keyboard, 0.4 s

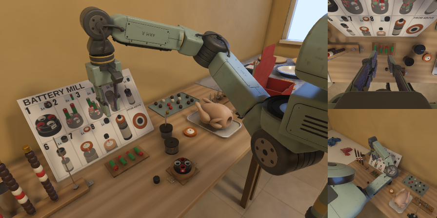R -184 278 508, -7 100 6, 75 1 66, 28. Base. Camera 510, -3 50 86, 100 5 0

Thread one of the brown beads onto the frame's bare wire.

> d68 f20 w68
